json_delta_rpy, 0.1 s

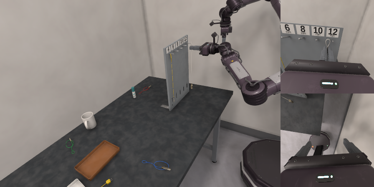R 466 -231 337, 0 0 -100, 0 -100 0, 110. L 656 -28 379, 97 -26 0, -26 -97 0, 3. Base. Camera 458 1138 736, 42 -76 -49, -90 -40 -16

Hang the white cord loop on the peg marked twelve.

{"left": {"position": {"x": -1.8, "y": -5.1, "z": 0.1}, "grip": 0.00}}
